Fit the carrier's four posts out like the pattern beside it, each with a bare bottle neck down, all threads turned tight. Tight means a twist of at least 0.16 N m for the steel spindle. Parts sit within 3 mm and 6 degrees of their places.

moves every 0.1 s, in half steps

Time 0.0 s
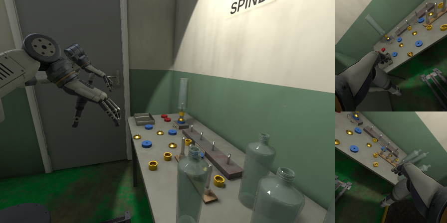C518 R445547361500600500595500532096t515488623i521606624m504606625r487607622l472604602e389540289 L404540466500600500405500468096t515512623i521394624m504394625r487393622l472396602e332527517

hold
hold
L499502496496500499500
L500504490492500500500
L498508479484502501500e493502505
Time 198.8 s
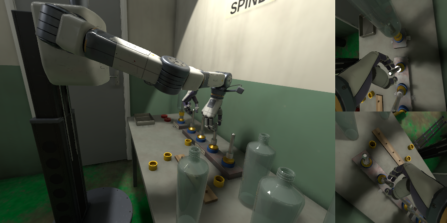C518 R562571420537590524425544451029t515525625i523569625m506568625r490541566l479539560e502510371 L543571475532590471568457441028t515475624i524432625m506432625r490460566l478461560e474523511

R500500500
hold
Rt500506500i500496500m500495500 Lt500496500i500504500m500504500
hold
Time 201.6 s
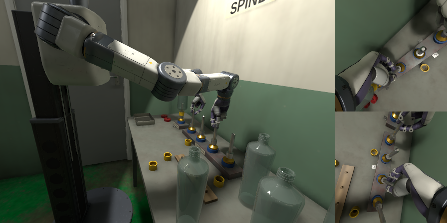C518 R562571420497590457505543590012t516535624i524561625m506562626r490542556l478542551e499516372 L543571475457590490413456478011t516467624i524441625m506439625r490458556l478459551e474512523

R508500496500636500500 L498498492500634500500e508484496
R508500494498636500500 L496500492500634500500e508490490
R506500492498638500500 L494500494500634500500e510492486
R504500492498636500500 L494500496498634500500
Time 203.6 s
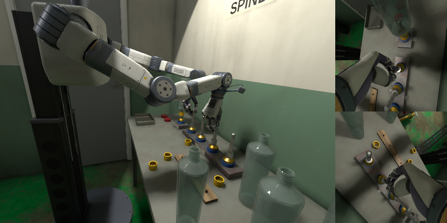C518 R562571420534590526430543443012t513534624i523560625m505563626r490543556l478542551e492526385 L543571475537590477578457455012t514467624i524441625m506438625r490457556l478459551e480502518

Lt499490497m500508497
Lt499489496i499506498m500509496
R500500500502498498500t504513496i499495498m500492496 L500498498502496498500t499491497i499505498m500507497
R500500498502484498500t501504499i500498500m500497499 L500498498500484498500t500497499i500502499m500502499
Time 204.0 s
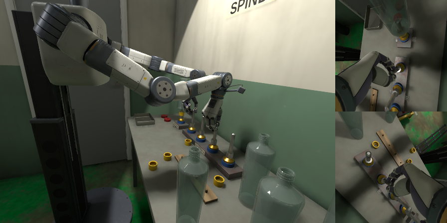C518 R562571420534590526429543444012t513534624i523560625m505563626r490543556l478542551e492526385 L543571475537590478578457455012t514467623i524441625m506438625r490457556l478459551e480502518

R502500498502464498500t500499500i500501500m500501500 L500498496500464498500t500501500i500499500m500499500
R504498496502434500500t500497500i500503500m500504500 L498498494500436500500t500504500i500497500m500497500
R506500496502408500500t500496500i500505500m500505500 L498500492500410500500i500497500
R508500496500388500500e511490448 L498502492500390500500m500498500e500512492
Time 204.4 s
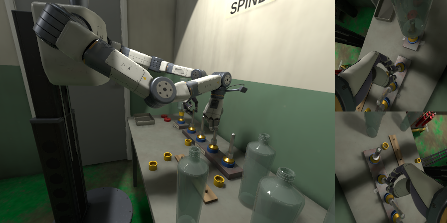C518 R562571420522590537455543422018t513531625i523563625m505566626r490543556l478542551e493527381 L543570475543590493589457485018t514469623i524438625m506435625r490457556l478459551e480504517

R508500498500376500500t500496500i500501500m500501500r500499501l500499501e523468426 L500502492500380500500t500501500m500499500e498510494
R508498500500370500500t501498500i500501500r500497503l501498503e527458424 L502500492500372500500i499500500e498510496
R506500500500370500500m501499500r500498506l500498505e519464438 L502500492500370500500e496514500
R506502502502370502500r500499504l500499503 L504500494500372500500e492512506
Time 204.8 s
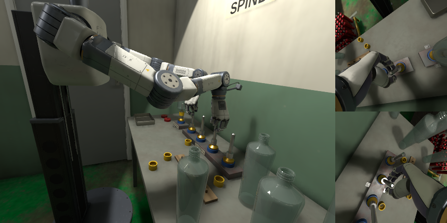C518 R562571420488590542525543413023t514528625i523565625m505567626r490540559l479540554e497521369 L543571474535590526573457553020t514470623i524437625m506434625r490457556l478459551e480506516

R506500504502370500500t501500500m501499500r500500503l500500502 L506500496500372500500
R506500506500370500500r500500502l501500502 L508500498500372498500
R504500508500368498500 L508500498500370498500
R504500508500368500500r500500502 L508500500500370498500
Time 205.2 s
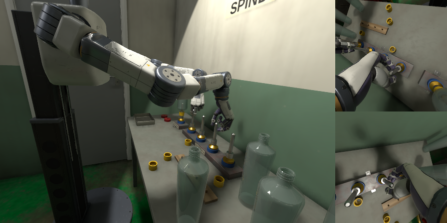C518 R562571420461590519581544461023t515528625i523565625m506566626r490540562l479539557e498518365 L543570475505590544510456589020t514470623i524437625m506434625r490457556l478459551e479508517

R502500508500368500500r500500502l500500502 L508500502500370500500e488504520
R500498508500370500500r500500502 L508500504500372500500e490500520
R496500510500370500500r500500502l500500502 L506500504500372500500i500498500r500501501l500500501e490500520
R496500508500368500500r500500502 L506500506500370500500
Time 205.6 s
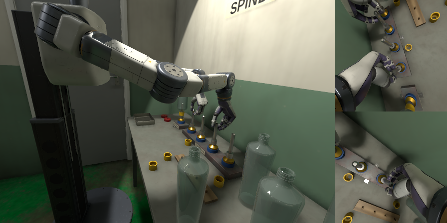C518 R562571420459590483583544535023t515528625i523565625m506566626r490540565l478539559e499515365 L543570475471590533440456567020t514470623i524437625m506434625r490457556l478459551e477509521

R494500506502370500500 L504500506500372500500r500501502
R494500504502368500500 L504500508500372498500t501501501l500500501
R492500504502368500500 L500500506500372498500i500499500r500501506l501503504
R492498502500368498500e508482522 L500500508500370500500t501501501r500500504l501501503e492510506
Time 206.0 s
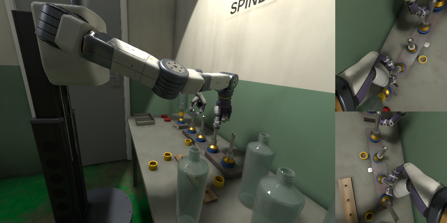C518 R562571420485590459529544585023t515528625i523565625m506566626r490540566l478539559e501512369 L543570475457590501410457502022t515471624i524435625m506434625r490458558l478459553e474511523

R492500500500368498500e508482520 L498500508500368500500r500501503l501501505e496510500
R492500496500370500500 L498500508500370500500m501500500r500500502l501500504e498512494
R492500496500368502500 L494500504500372500500r500500502l501501504e498518488
R494500496500368500500 L494500504500372500500r500500502
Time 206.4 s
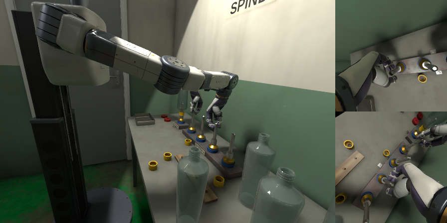C518 R562571420518590460464544582023t515528625i523565625m506566626r490540566l478539559e502510373 L543570475467590471432457441022t515472625i524434625m506434625r490459562l479461558e474514523

R494500494500370500500 L492500504500372500500r500500502
R496500492500368500500 L492502502500370500500l500500501
R498498492500368500500 L492500500500370500500r500500502e503524470
R500500492500370500500 L492500498500372502500r500501501e505522468
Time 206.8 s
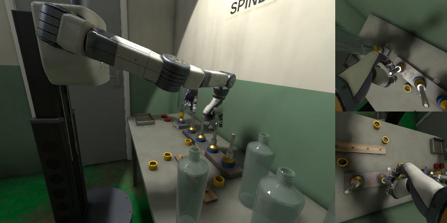C518 R562571420542590487414544527023t515528625i523565625m506566626r490540566l478539559e502508373 L543570475499590456498456410022t515472625i524434625m507434625r490459565l479461559e473519518

R500500492500372502500 L494500498500374500500r500501501e505522466
R502502492500394502500 L494502496500396500500
R502500494500422502500 L496500498500422500500
R502500498500456500500 L498500498500456502500
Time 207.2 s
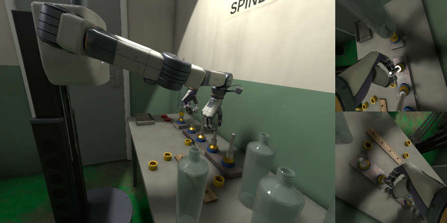C518 R562571420538590521421544457023t515528625i523565625m506566626r490540566l478539559e503507371 L543570475531590469563456436022t515472625i524434625m507434625r490460566l479461560e474523512

L500500500
hold
hold
hold
Rt500506500i501496500m500494500 Lt500494500i500504500m500505500
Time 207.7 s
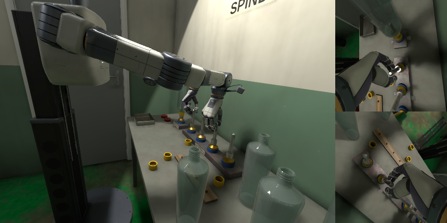C518 R562571420536590524425544450023t515528625i523565625m506566626r490540566l478539559e503507370 L543571475532590471568457441022t515472625i524434625m507434625r490460566l479461560e474523511

hold
Rt500506500m500494500 Li500504500m500505500
Rt500501500i500496500m500499499 Lt500497500i500504501m500501500
Ri500496500 Lt500500499i500504500
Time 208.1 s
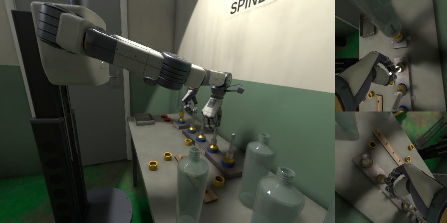C518 R561571420536590524425543450015t515532625i524561625m507563627r490540566l478539559e503507370 L543570475532590471568457441015t515468625i524438625m507437626r490460566l479461560e474523511

Ri500496500 Li500503500
Rt500502499i500499500m500498499 Lt501492498i499503499m499505498l500500499
Rt501509497i499498499m500495498r500500499 Lt501486496i499504498m499507497r500500497l501500497
Rt501514496i498496498m499493497r500500497l501500497 Lt501486496i499505498m499508497
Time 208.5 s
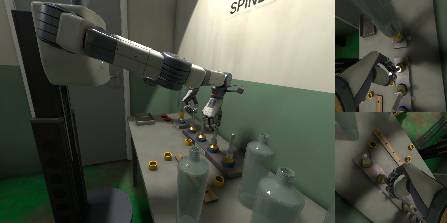C518 R562571420536590524425544450013t515533624i524559625m507564626r490540566l478539559e503507370 L543570475532590471568457441013t515466624i524440625m506437626r490460564l479461558e474523511

Ri498495498m499492497 Lr500500497
R500500502500506500500r500500497 L500500500500506498500m500508497r500500497l501500497
R498500504500532500500t502514496i499494498m500491497r500500497l501500498 L502500500500532498500
R498500506500566500500t502516495m500490496r500500497l500500498 L504500502500566498500r500500497
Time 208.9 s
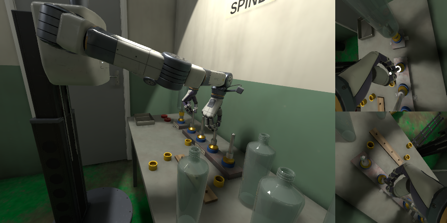C518 R562571420539590519419543459012t515534624i523559625m506564626r490540562l479539556e503507371 L543570475529590468561457433012t516466624i524440625m506437626r490460561l479461555e474523512

R498500508500602498500t502517495i499493498m500489496r500500497l500500498e498504512 L506500504498600500500t500486496i499506498r500500497l500500498
R500500510500624498500r500500497l500500498e498504510 L508500504498620500500t500485495i498507497m500509496l500500498
R502500510500634498500l500501498e496506506 L510500502500630500500t500483495i498508497m500510496r500499497l500499498
R504502510500636498500t502516494r500501497l500501498e496510502 L510500500500634498500
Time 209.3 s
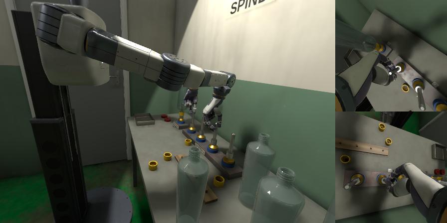C518 R561571420541590486414543528012t515535624i524559625m506564626r490540559l479540553e502508374 L543570475498590457498457410012t516465624i524440625m506438626r490460558l479460553e474519517

R506502508500634498500 L510500498500634498500t499483495l500499499
R508502508500636498500 L508500496498634500500r500499499l500499499e499470528
R510500506500636498500r499501499l500501499 L508500494498634500500t498486495i499507498m500509496
R510500504500636498500 L506500494498632500500r499499499l500499499
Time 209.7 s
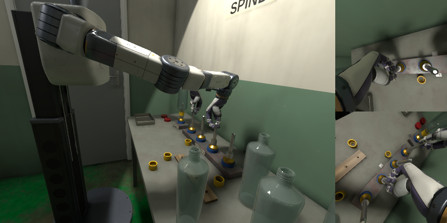C518 R561571420515590460466543584012t515534624i524559625m507564626r490541557l478541552e502510373 L543570475466590473430457443012t516465624i524440625m505437626r490459557l479459551e474513522

R510500500498636498500 L506500492498634500500r499499499l500499499
R512500498498636498500t501516495r500502499l500501499 L504500492500634500500i499506498
R512500496498636500500e495508472 L502500492500636500500
R510500494498636500500 L500500492500634500500
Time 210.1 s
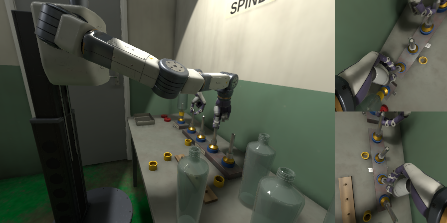C518 R562571420479590463542543580012t515534624i524559625m507563626r490543556l478542551e501513368 L543571475457590509411457516011t516466624i524441625m505438626r490458556l478458551e475511523

R510500492498636500500 L498500492498634500500t499484495i498507498m501510496r500499500e510486492
R508500490498638500500 L496500494498634502500t499483494e512486488
R506500490498636500500 L494500494500634502500
R504500488498636502500 L494500496500634502500t498484494
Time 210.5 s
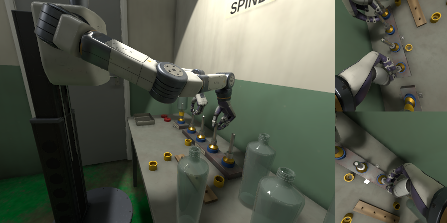C518 R562571420458590492588543519012t515534624i524558625m506563626r490543556l478542551e499515364 L543571475478590538454457578012t516466624i524440625m506438626r490457556l478458551e477509521

R500500488498638502500 L492500498500634500500
R498500488498638502500e496512508 L492500500500636502500
R496500490498638502500e496510514 L492500500502636502500
R494500490500636502500 L492500502502634502500
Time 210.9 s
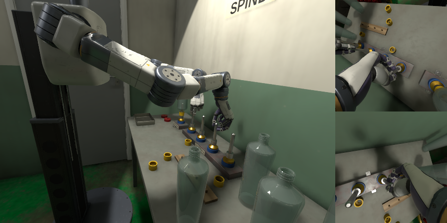C518 R562571420464590524576543452012t515534624i524558625m506563626r490543556l478542551e498518364 L543571475511590542521457588012t516466624i524440625m506438626r490457556l478458551e479508518

R494498492500636502500t500517494 L492498504502634500500
R492498494500636502500 L494498506502634500500e510486492
R492498496502636502500e501504530 L496498508502634500500
R490498498502636502500e501500528 L498498508504634500500
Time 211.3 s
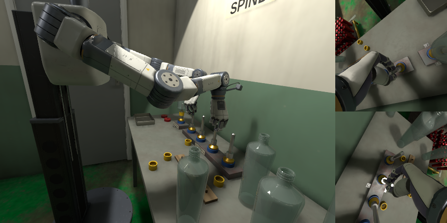C518 R562571420500590543501543410012t514534624i524558625m506563626r490543556l478542551e497521370 L543571475541590514584457533012t516466624i524440625m506437626r490457556l478458551e480506517

R490498500502636502500e499500534 L500498508504634500500
R492498504502630500500 L500498508504630500500
R494498506502606500500e487518546 L502498508502606500500
R496496506502576498500e473536564 L502498506502576498500
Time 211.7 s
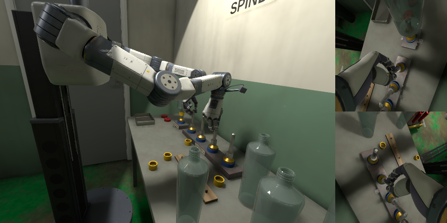C518 R562571420530590531438543434012t513534624i524558625m506564626r490543556l478542551e496522377 L543571475539590483584457466012t516465624i524440625m506437626r490457556l478458551e480503518

R498498502502546500500e471536561 L502498502502544498500t497484495
L500498502502522498500
hold
Rt503516495m499488495
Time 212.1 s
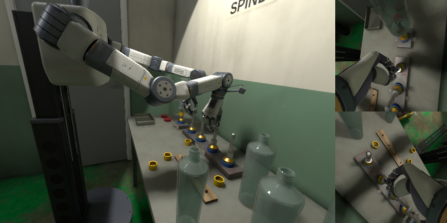C518 R562571420533591526429542444012t513534624i524558625m506564626r490543556l478542551e492526385 L543571475536590478578457454012t514466624i524440625m506437626r490457556l478458551e480502518

hold
hold
hold
R498496502
